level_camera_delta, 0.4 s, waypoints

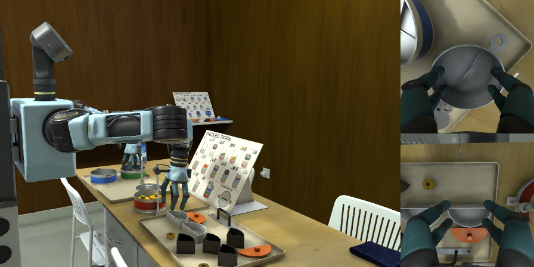R -91 440 1226, -13 99 -7, -49 0 87, 55, tips 19 -35 131, 19 35 131, -19 35 131, -19 -35 131. L -339 474 1824, 0 100 0, 41 0 91, 77, tips 18 47 131, 19 -46 132, -19 -47 131, -19 47 131. Base. Camera 524, 0 16 99, 100 -1 0

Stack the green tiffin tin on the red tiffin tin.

R500500500500500500499t500500500i500500500m500501500r500499500 L506465482500500499524t501510499i500485496m500487498r500513498 B500500500
